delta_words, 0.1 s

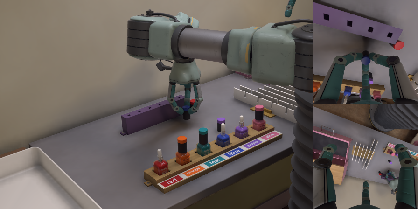R 414 317 1237, 0 100 0, -92 0 -40, 142, tips 0 -82 147, 71 41 147, -71 41 147. L 50 568 1228, 0 100 0, 18 0 98, 17, tips 0 17 146, 14 -9 146, -14 -8 146. Base. Camera 616, -3 41 91, 100 6 0

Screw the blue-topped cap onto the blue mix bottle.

R right 0 tipaway 0 L right 1 up 54 ccw 1 close 15t500492497i490506495m509505495
